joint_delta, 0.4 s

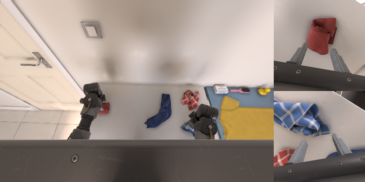R joints -12 -2 16 110 5 -98 -57, 318 -344 850, 0 0 -100, -60 80 0, 65. L joints 7 1 -9 90 20 -96 89, 452 243 847, 0 0 -100, 98 17 0, 60. Torso joints 939. Base. Head 0 60. Camera 117 0 1618, 50 0 -87, 0 -100 0

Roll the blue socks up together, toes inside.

R492530349479513528664492 B500500500
